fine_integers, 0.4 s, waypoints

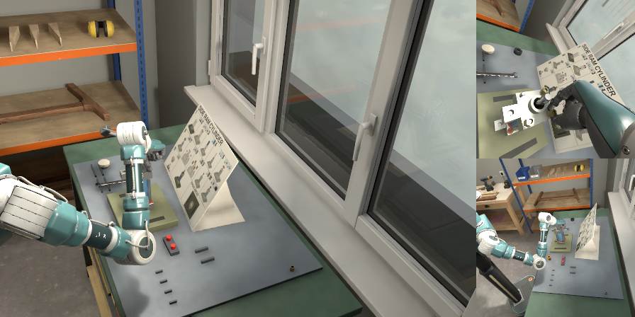R 565 -149 1004, 4 0 -100, 100 9 4, 0, tips 7 41 124, 25 55 125, 7 45 70, -10 41 62, -22 41 56. Base. Camera -525 -883 1920, 77 30 -56, 40 -92 6
56515,-14947,100424,21007,22943,507,0,684,4109,12412,2465,5545,12531,690,4505,6983,-1017,4145,6153,-2199,4127,5557,0,0,0

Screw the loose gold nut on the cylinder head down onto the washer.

56521,-14946,100447,21009,22940,511,0,1723,4865,12232,1957,4745,12195,690,4498,6897,-1027,4140,6085,-2126,4134,5474,-2,-8,-1
